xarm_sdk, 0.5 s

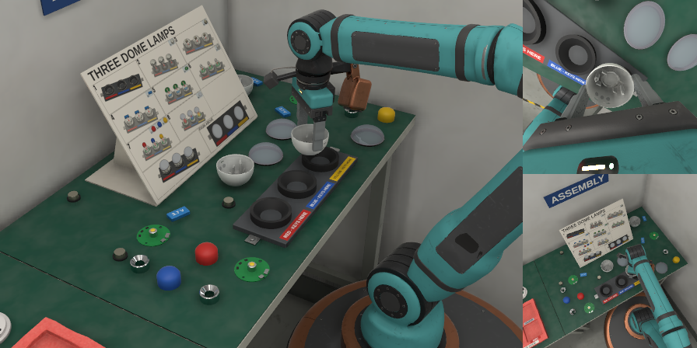R 334 39 895, 0 0 -100, 93 -38 0, 76. Camera -503 890 1612, 63 -54 -57, -65 -76 0
arm.set_servo_cartesian([333.6, 38.9, 894.9, -179.8, -0.2, 67.7])
arm.set_gripper_position(587)

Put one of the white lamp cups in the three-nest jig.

arm.set_servo_cartesian([330.0, 2.5, 884.3, -179.9, -0.3, 60.0])
arm.set_gripper_position(562)
